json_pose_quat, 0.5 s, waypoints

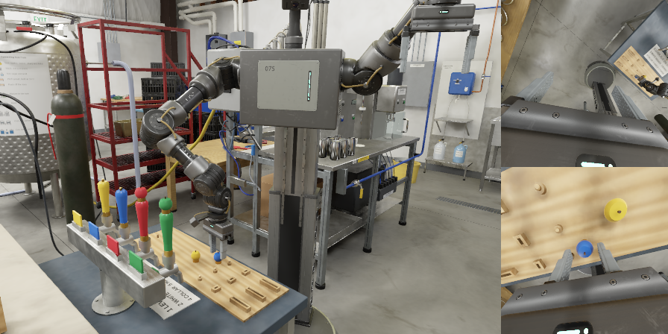R 346 -175 50, 0 0 -100, -49 -87 0, 47. L 493 397 671, 0 0 -100, 0 -100 0, 110. Base. Camera 1350 267 655, -92 -30 -26, -31 95 1
{"right": {"position": [0.346, -0.175, 0.050], "rotation": [0.001, 0.968, -0.251, -0.002], "gripper": 0.047}, "left": {"position": [0.493, 0.397, 0.671], "rotation": [0.000, 1.000, 0.000, 0.000], "gripper": 0.110}, "base": [0.000, 0.000, 0.000]}

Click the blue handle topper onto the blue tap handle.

{"right": {"position": [0.346, -0.175, 0.028], "rotation": [0.000, 0.969, -0.249, -0.001]}, "left": {"position": [0.494, 0.397, 0.671]}, "base": [-0.001, 0.000, -0.001]}
